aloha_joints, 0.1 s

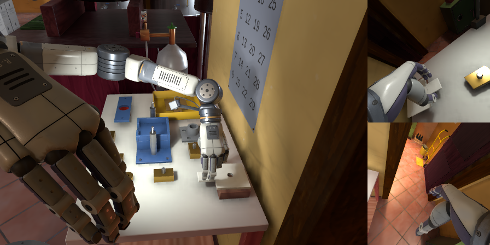R joints 97 13 -57 78 55 -106 52, 625 -36 398, 0 0 -100, 100 0 0, 96, tips 15 -12 123, 21 106 124, 4 106 125, -13 107 122, -28 104 102. L joints 74 51 -77 54 116 -67 -68, 648 379 65, 0 0 -100, -47 88 0, 47, tips 15 -16 124, 23 -77 125, 6 -78 125, -10 -40 66, -21 -39 60. Torso joints 638. Base. Camera 785 -161 598, -30 77 -56, 92 38 3
[1.286, 0.883, -1.350, 0.945, 2.023, -1.166, -1.183, 0.49, 0.015, -0.016, 0.124, 0.023, -0.077, 0.125, 0.006, -0.078, 0.125, -0.010, -0.040, 0.066, -0.021, -0.039, 0.060, 1.692, 0.225, -0.995, 1.369, 0.957, -1.847, 0.904, 1.00, 0.015, -0.012, 0.123, 0.021, 0.106, 0.124, 0.004, 0.106, 0.125, -0.013, 0.107, 0.122, -0.028, 0.104, 0.102, 0.638, 0.000, 0.000, 0.000]

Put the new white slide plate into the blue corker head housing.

[1.282, 0.857, -1.348, 0.908, 2.024, -1.183, -1.219, 0.48, 0.015, -0.016, 0.124, 0.023, -0.077, 0.125, 0.006, -0.078, 0.125, -0.010, -0.040, 0.066, -0.021, -0.039, 0.060, 1.692, 0.226, -0.994, 1.370, 0.958, -1.847, 0.904, 1.00, 0.015, -0.012, 0.123, 0.021, 0.106, 0.124, 0.004, 0.106, 0.125, -0.013, 0.107, 0.122, -0.028, 0.104, 0.102, 0.638, 0.000, 0.000, 0.000]
